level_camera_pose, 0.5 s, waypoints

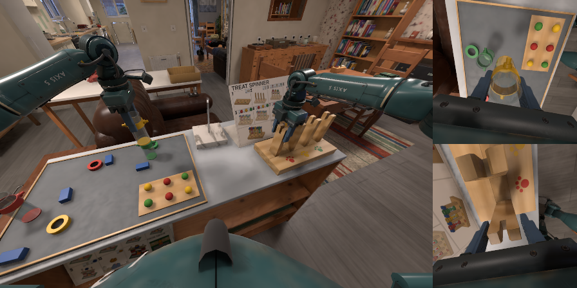R 257 361 456, -2 100 -1, 38 0 -93, 58. L -274 275 404, 2 100 1, 23 0 -97, 46. Base. Camera 1350, 0 67 74, 100 0 0
R564590364498600499538500407058 L431569351502600501523500403046 B500500500

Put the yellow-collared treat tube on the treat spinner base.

R560569362499600500489500401064 L471552359503600501569499427036
